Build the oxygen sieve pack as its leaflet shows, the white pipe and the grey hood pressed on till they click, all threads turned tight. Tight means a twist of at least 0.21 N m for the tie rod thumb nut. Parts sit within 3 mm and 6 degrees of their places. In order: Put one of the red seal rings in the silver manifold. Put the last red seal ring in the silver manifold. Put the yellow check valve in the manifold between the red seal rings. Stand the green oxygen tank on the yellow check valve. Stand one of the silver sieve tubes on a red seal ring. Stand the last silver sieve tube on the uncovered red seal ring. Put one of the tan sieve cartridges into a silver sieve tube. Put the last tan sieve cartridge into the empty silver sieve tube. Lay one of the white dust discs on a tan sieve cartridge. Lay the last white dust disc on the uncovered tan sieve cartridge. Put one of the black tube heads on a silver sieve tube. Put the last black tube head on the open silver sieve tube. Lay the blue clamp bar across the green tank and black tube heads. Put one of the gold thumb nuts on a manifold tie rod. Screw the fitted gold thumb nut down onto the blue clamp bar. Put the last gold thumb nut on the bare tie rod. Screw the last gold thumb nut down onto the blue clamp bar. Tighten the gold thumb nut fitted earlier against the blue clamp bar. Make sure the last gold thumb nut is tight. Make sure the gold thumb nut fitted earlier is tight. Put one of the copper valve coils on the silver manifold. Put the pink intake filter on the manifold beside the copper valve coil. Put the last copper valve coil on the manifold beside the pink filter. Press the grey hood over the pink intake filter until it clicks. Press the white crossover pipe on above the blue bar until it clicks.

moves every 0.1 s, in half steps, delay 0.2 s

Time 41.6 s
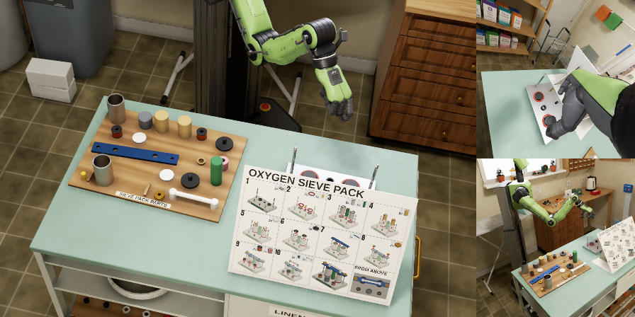C551 R576818546500600500547500412035t515512611i515581612m506544574r490540566e530819609

R500500500500500500500
Rt501498503i501503504m500500504
Rt501492510i503511511m499505523
Rt501484512i505519512m499522542
Rt500480508i505516507m500554543
Rt499485502i506511501m501552525
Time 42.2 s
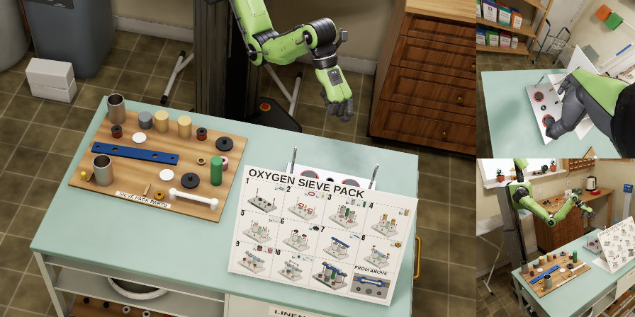C551 R576818546500600500547500412046t516506618i517590621m505545590r490540566e530819609

Rt499493500m501538507
Rt499497499m501516500
hold
B500500499
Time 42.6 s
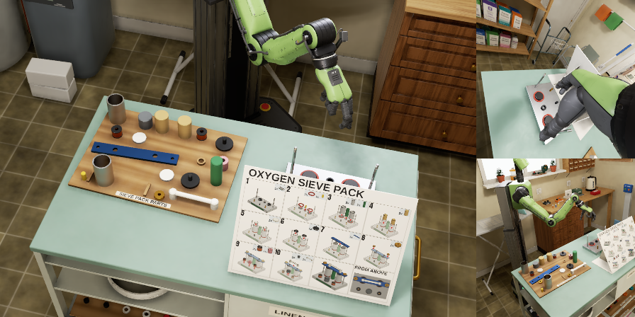C551 R576818546500600500547500412096t515488623i523606624m506603626r490540566e530819609

B500500493
B500500481
B500500466
R496498499 B500500453
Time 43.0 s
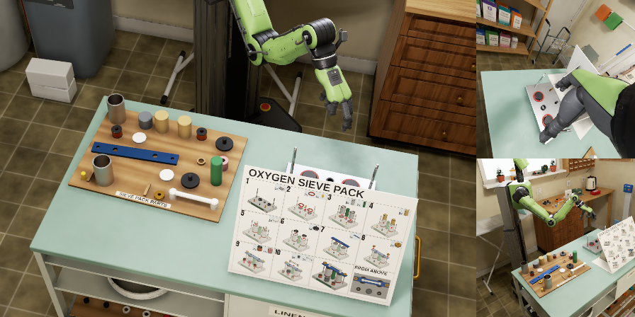C551 R574818546500600500546500411096t515488623i523606624m506606625r490540566e528819609

B500500442
R497500501 B500500433
R499500502 B500500427
B500500424
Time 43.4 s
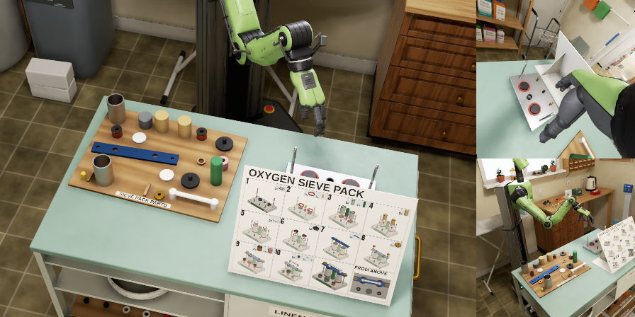C551 R550818540500600500532500405096t515488623i523606624m506606625r490540566e513819610

R500498500500500500500 B500500422
B500500424
B500500429
B500500436
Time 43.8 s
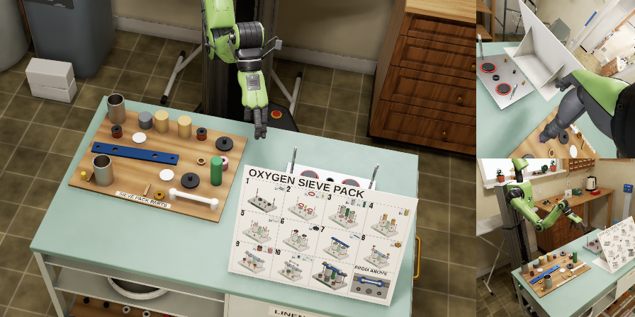C551 R513818538500600500511500401096t515488623i523606624m506606625r490540566e492819614

B500500445
B500500456
B500500469
R502500501 B500500484
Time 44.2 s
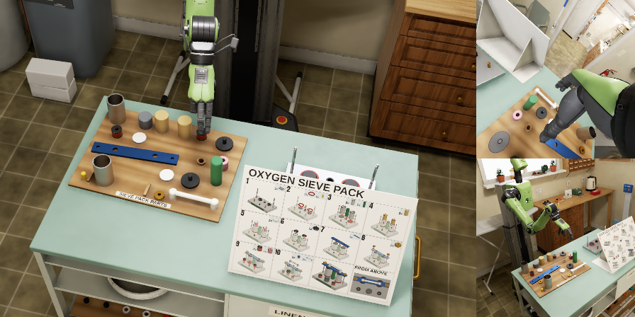C551 R484818543500600500493500400096t515488623i523606624m506606625r490540566e478819621

R503502499 B502500492
B506500486
B513500470
B520499454
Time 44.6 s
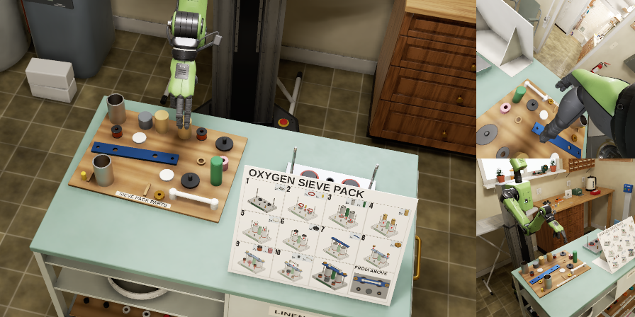C551 R476818545500600500488500401096t515488623i523606624m506606625r490540566e475819622

R496502499 B526499441
B530498433
R498500499 B532498428
B531498428
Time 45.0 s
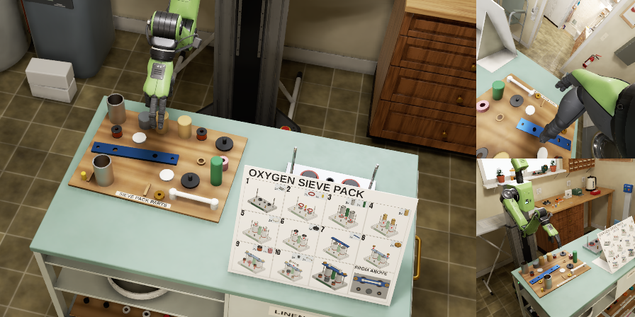C551 R454818544500600500474500403096t515488623i523606624m506606625r490540566e461819621

B530498432
B527498439
R502498501 B522499451
B515499465
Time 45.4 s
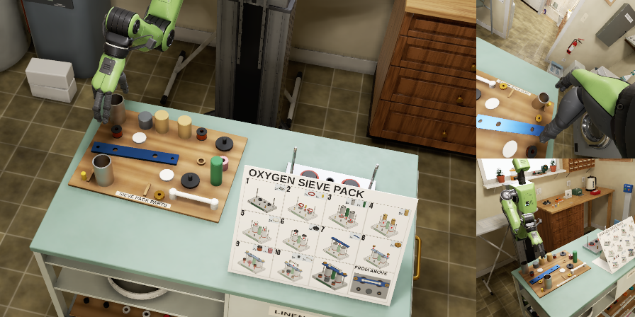C551 R421818549500600500454500411096t515488623i523606624m506606625r490540566e445819622

R504498501 B508500481
hold
R504498501
hold
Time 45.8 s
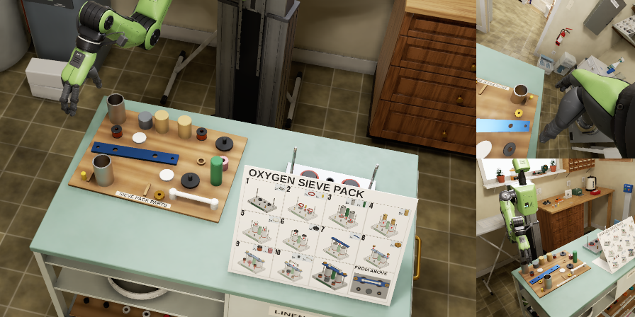C551 R407818553500600500447500415096t515488623i523606624m506606625r490540566e440819624

hold
hold
hold
hold
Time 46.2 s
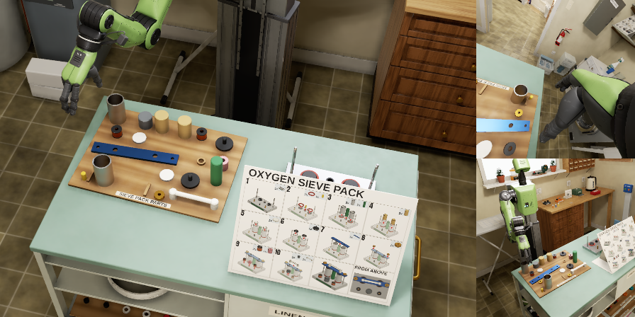C551 R408818553500600500447500415096t515488623i523606624m506606625r490540566e440819624

R498510488500498500500t500510502i500496501m500496500
R497522475500496500500t500517502i500488501m500488500
R496530473t500516501i500487501m500488500
R497534475500498500500t500511500i500489500m500488500
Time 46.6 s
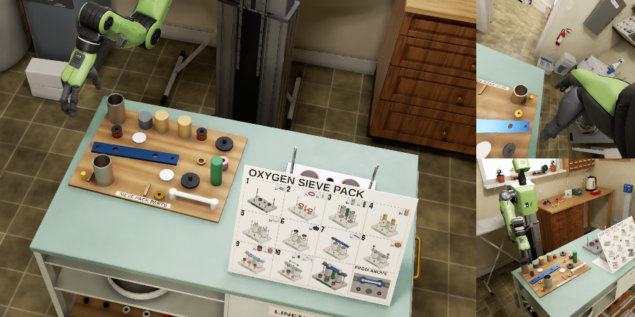C551 R408820551500600500448500415089t515497625i523600626m506601625r490540566e440819623

R497536480500498500500t500510500i500489500m500488500
R499536480500496500500t500514500i500489500m500488500
R499536482t500513500i500489500m500488500
R497536481t500510500i500489500m500488500
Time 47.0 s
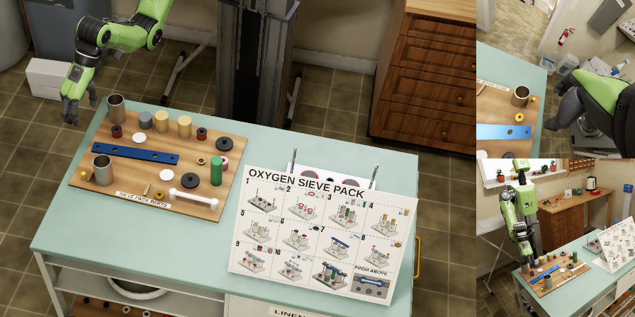C551 R407827546500600501450501414056t515513625i523584626m506584625r490540566e442819623

R497536481499498502500t500509500i500488500m500488500
R497536481t500505500
R499536482500498500500t501504499i500497499m500497499r500500499
R499536482500498500500t500502500i500496500m500497500r500500501
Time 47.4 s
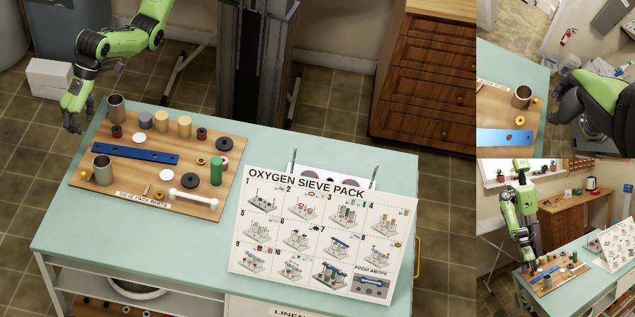C551 R406835542500600500451500413030t515525625i523570626m506570626r490540566e443820623

R497536481t500502500i500498500m500498500r499500500
R497536481499498502500t500506498i500496499m500497499r500500498
R499536482t500501500i500499500m500499500r500500499
R499536482500498500500t500504499i500497499m500498499
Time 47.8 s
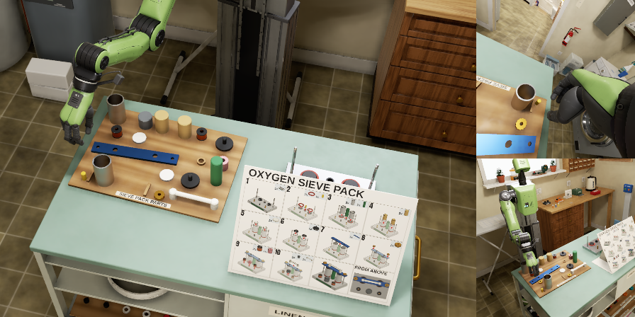C551 R406843538500600500453500412024t515528624i523566625m506567625r490540565e443820623

R499534482t500498501i500500501m500499501r500500501
R497532481t500502500i500499500m500499500
R496532483497498501500t500498500i500501500m500501500r500500501
R498530484t500499500m500499500
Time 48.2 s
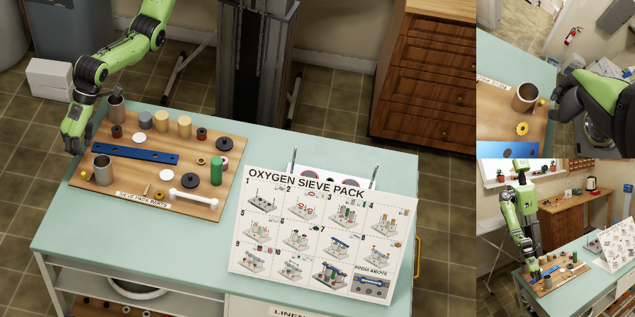C551 R405850534501600501454501411021t515530624i523565625m506566625r490540565e443819621

R500528485500498500500m500500501
R498524484
R498522484500498500500
R498520484
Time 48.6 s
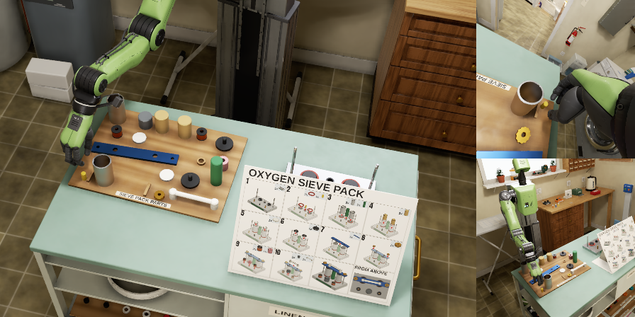C551 R405856531500600500455501411022t515529624i523565625m506566626r490540566e443817619

R498516484
R497510486
R497506490
hold
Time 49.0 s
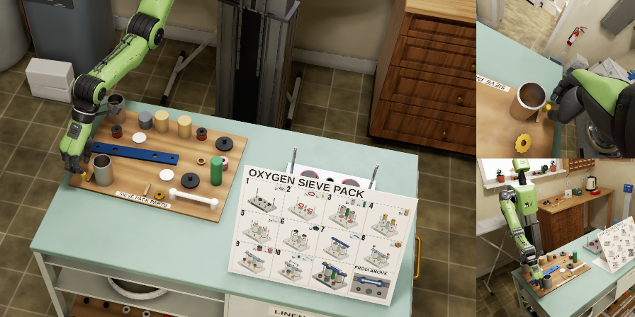C551 R404860527500600500456500410022t515529624i523565625m506566626r490540566e443813617

hold
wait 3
R501500498500498500500
hold
hold
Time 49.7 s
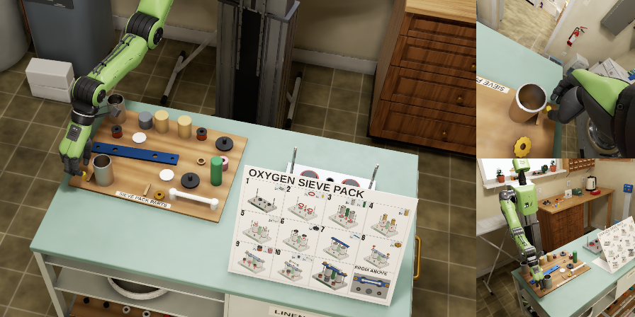C551 R404860527500600500456500410022t515529624i523565625m506566626r490540566e443813616

R502500501500500500500
hold
R500502500
R500514500
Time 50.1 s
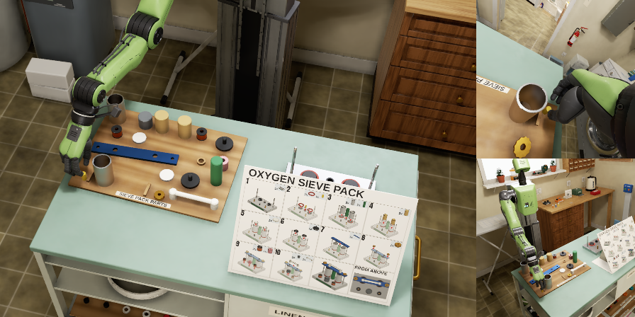C551 R404860527500600500456500410022t515529624i523565625m506566626r490540566e443813616

R500526500
R500534500
R500532500
R500520500
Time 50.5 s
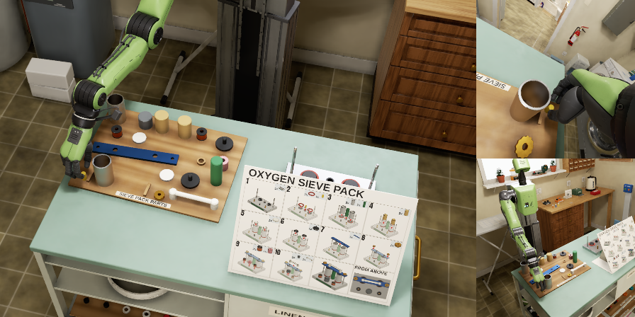C551 R404865527500600500456500410022t515529624i523565625m506566626r490540566e443813616

hold
hold
hold
Rt500504500i500496500m500494499
hold
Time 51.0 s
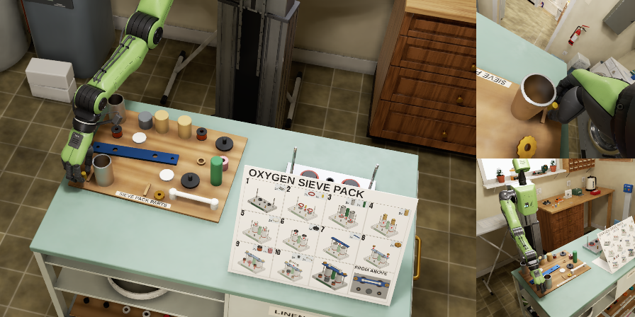C551 R404867527500600500456500410022t515529624i523565625m506566626r490540566e443812616

Rt500504500i500496500m500494499
Rt500503500i500496500m500495500
Rt500503500i500496500
Rt500503500i500496500m500496500
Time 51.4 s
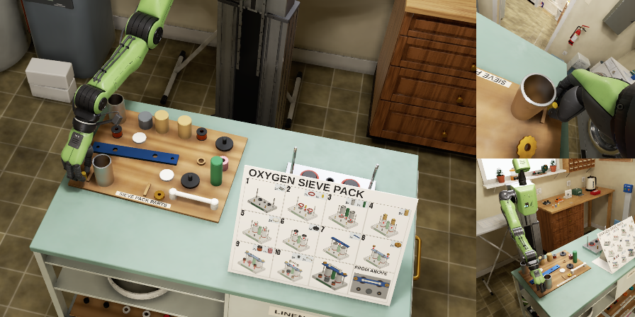C551 R404868527500600500456500410012t515533624i523561625m506558625r490540566e443812616

Rt500499500i500496500m500501500
Ri500496500
Ri500495500
Rt500506499i500500499m500497499
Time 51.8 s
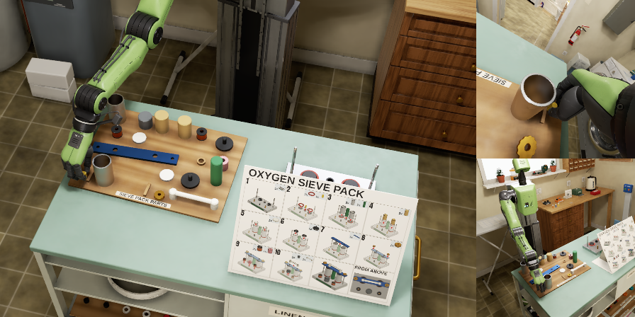C551 R404867527500600500456500410010t515532624i524556625m506558625r490540566e442812616

Rt501509498i500500499m500495499r500500497
Rt501507498m500496499
Ri499498499r500500497
Rt500506498i499497499m499496498r500500497
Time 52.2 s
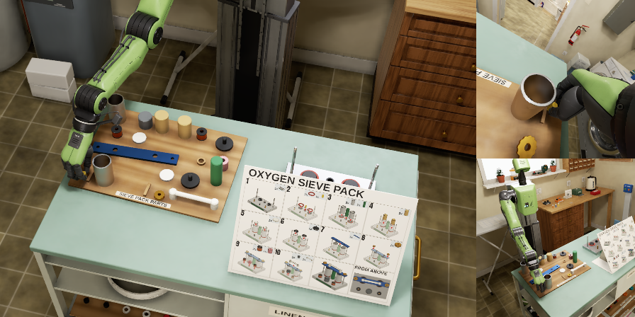C551 R404868527500600500456500410007t516535624i524557625m507557626r490540564e442812616

Rt500507498i499496499
Rr500500497
Rr500501497
R500486500
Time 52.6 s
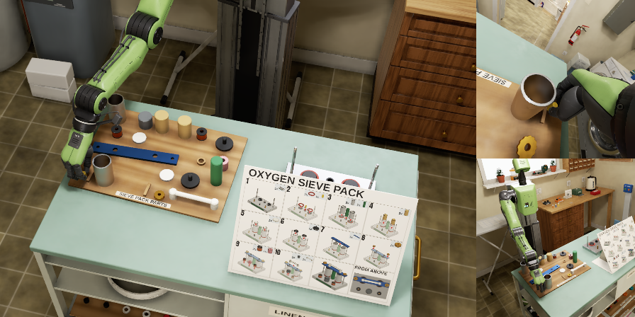C551 R404868527500600500456500410007t515535624i524556625m506557625r490540561e442812616

R500462500
R504444506r500501498
R509436516
R514438529
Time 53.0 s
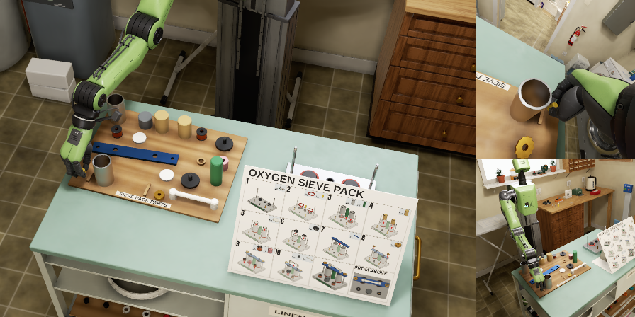C551 R404861527500600500456500410007t515535624i524556625m506557625r490542558e443813617

R517446539t501508498m500495498r500501499
R522454548500502500500t501510497i499496498
R526458553i499495498
R529462561
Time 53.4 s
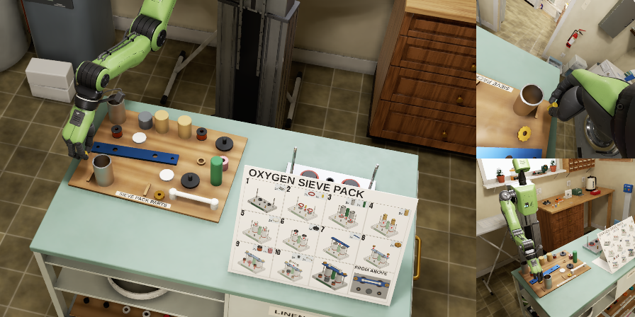C551 R408849535500600500456499410006t515535624i524556625m506556625r490543556e445820622

R532464567
R532472567
R528480559
R522488543
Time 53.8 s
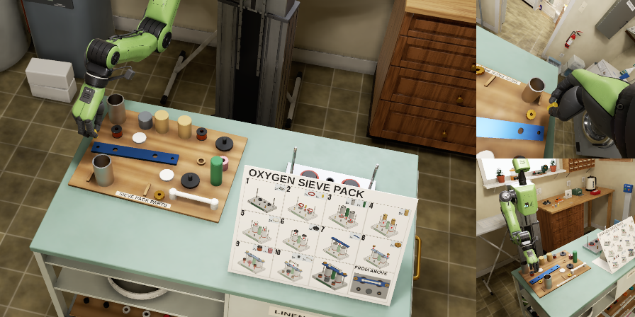C551 R414841548500600499455499411006t515535624i524556625m506556625r490543556e448828630

R511496522
Rt500508498i499496499
Rt500506499i499497499m500496498
hold
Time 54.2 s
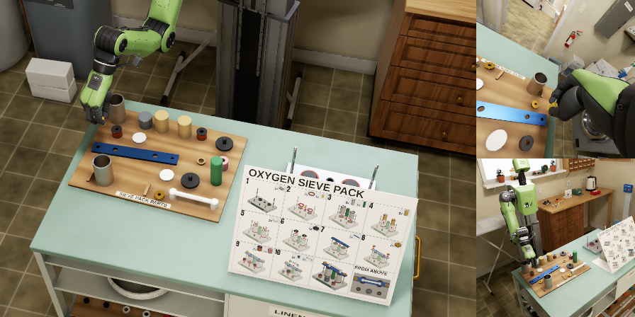C551 R417840554500600500455500411006t515535624i524556625m506556625r490543556e450831633

B500500504
Rt500507498 B500500517
B500500535
R501500496 B500500551
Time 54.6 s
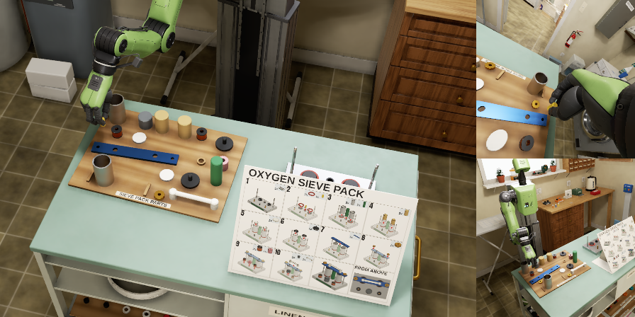C551 R419840553500600500457500410007t515535624i523556625m506556625r490543556e450831632

R504500495 B500500562
B500500567
B500500565
B500500556
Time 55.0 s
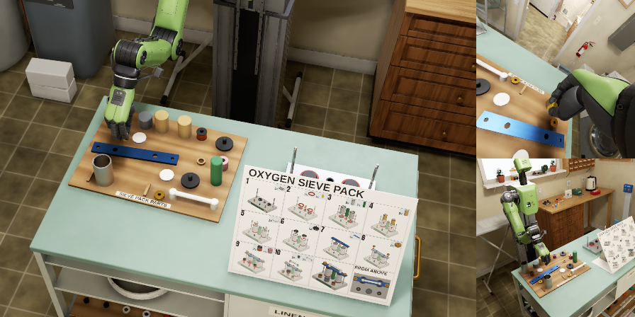C551 R441840537500600500473500404006t515535624i523556625m506556625r490543556e459831621

B500500543
R497500501 B500500527
B499500512
R497500503 B497500509
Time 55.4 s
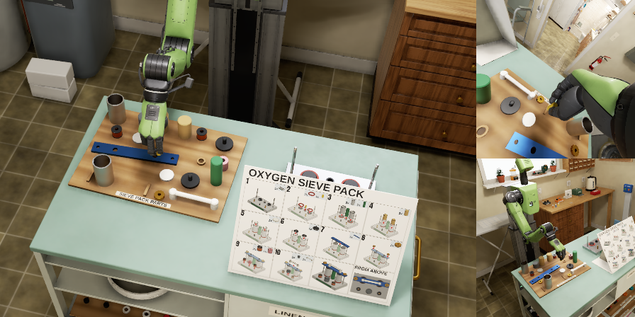C551 R460840528500600500486500401006t515535624i523556625m506556625r490543556e467831614

B494500518
R502498501 B490500533
B486499546
R504498500 B483499557
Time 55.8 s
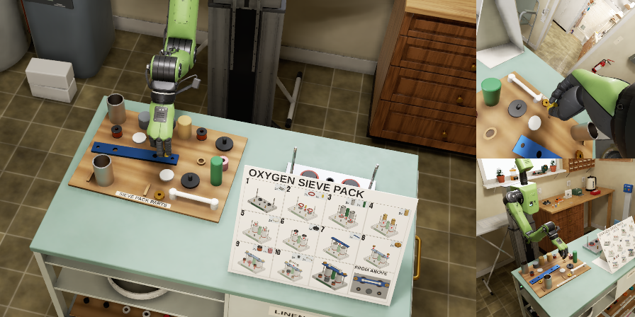C551 R468840528500600500491500400006t515535624i523556625m506556625r490543556e470831614

B481499564
R502500501 B478499571
B477498576
B476498580
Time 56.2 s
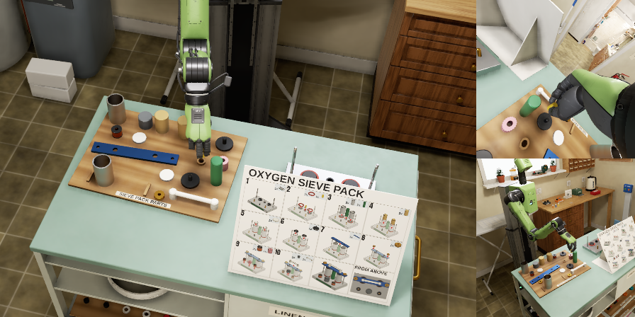C551 R496840529500600500509500400006t515535624i523556625m506556625r490543556e482831614

B476498581
B476498580
B477498577
B478498570
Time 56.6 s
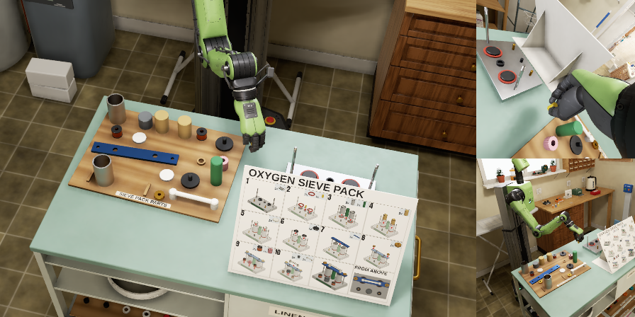C551 R531840538500600500532500405006t515535624i523556625m506556625r490543556e498831617

B480499563
B483499554
R498500499 B487499545
B490499533
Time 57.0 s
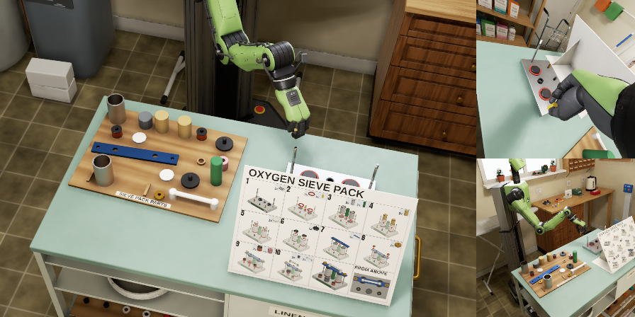C551 R557840551500600500549500413006t515535624i523556625m506556625r490543556e510831623

B493500520
B497500509
R498500499
hold
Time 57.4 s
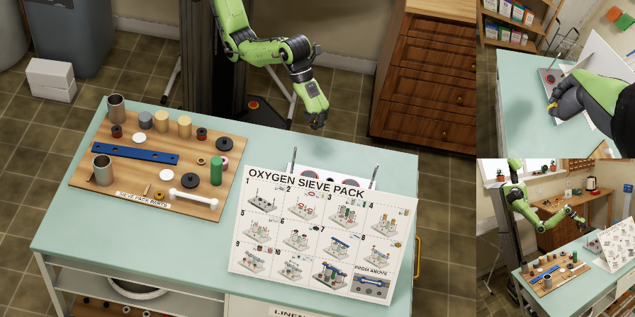C551 R565840557500600500555500417006t515535624i523556625m506556625r490543556e513831626

hold
hold
hold
R506506479500502500500
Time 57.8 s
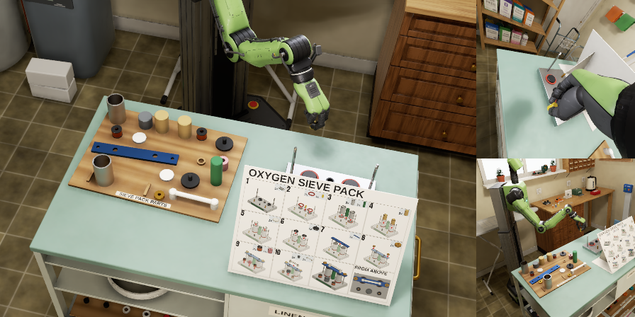C551 R565840557500600500555500416006t515535624i523556625m506556625r490543556e513831625

R515516457500504500500
R522526440500504500500
R524536434500506500500t500508497
R523540432t500510497i499496499m500495498
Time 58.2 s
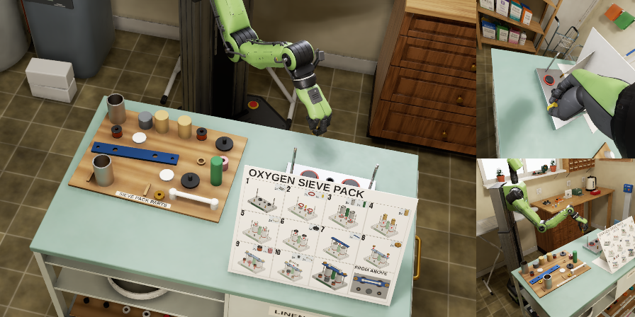C551 R568843550500600500553500415006t515535624i523556625m506556625r490543556e515828621

R522540435498504499500t501511497i499495499
R520536439498504499500t501510497i499495498
R519532443
R518528449498502499500
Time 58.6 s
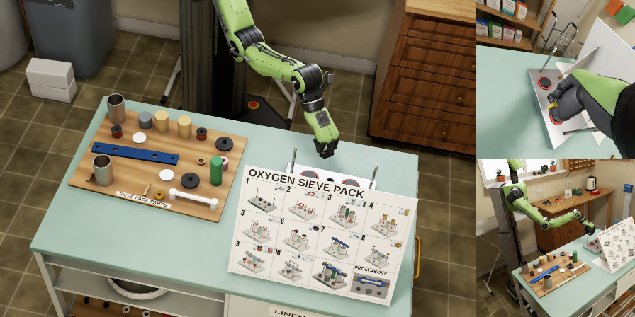C551 R573852536499600501550501414006t515535624i523556625m506556625r490543556e518820614

R516522455498502499500
R512514464
R509506473
R503502486
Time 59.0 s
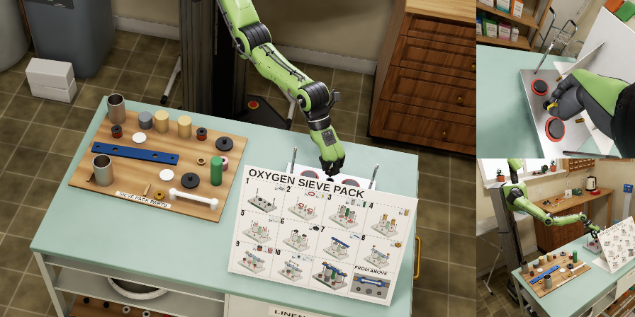C551 R576857527500600500549501413006t515535624i523556625m506556625r490543556e522810607

Rt500506498i499497499m500496498
R500500500
hold
hold
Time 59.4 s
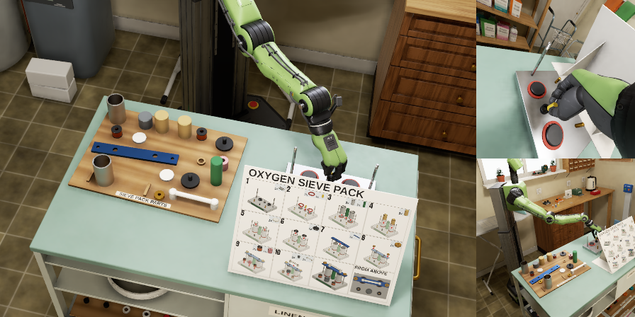C551 R577857525500600500549500413007t515535624i523556625m506556625r490543556e523808606

R502502501
R504506501499496502500
R506506502497494501500
R506508502497494501500
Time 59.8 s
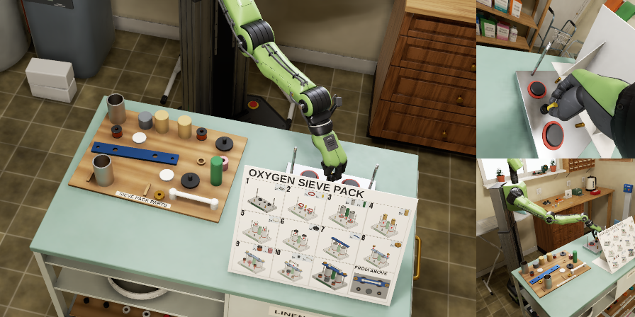C551 R577858525499600500550500414007t515535624i523556625m506556625r490543556e523808606

R504516501499496502500
R502520501
R502518501
R500516500
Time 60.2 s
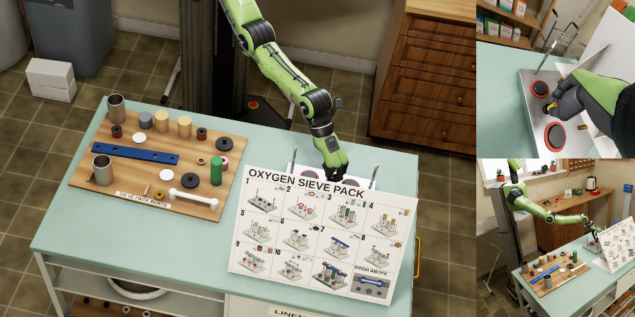C551 R578860525498600499553500415006t515535624i523556625m506556625r490543556e524807606

R500510500
hold
hold
hold
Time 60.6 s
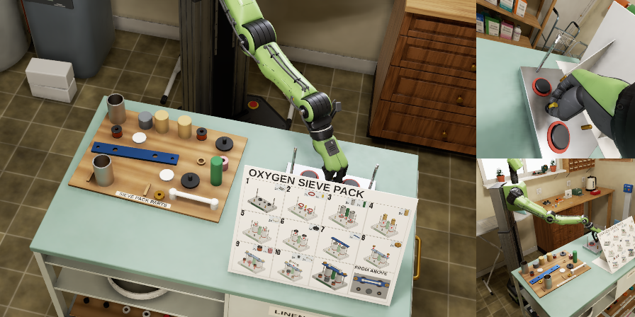C551 R578863525498600499553500415007t515535624i523556625m506556625r490543556e524807606

Rt500503499i500498499m500498499
Rt501500500i500499500m500499500
Rt500499500i500502500m500502500
Rt500497500i500503500m500503500
Rt500496500i500504500m500504500
